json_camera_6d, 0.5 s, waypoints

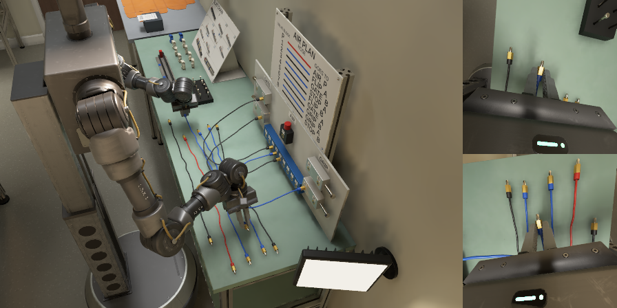R 47 239 1336, 20 89 40, -88 34 -32, 12. L -211 -185 1758, -9 38 92, 96 -22 18, 12. Base. Camera 1177, 0 -70 -71
{"right": {"position": [0.047, 0.239, 1.336], "rotation": [0.425, 0.292, -0.857, -0.884, 0.339, -0.323], "gripper": 0.012}, "left": {"position": [-0.211, -0.185, 1.758], "rotation": [-0.266, -0.901, 0.341, 0.960, -0.215, 0.181], "gripper": 0.012}, "base": [0.000, 0.000, 0.000]}

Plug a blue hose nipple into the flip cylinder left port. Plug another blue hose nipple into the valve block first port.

{"right": {"position": [-0.001, 0.174, 1.289], "rotation": [0.729, 0.101, -0.677, -0.585, 0.606, -0.539], "gripper": 0.000}, "left": {"position": [-0.220, -0.246, 1.706], "rotation": [0.210, -0.918, 0.337, 0.969, 0.149, -0.196], "gripper": 0.000}, "base": [0.001, 0.000, -0.001]}
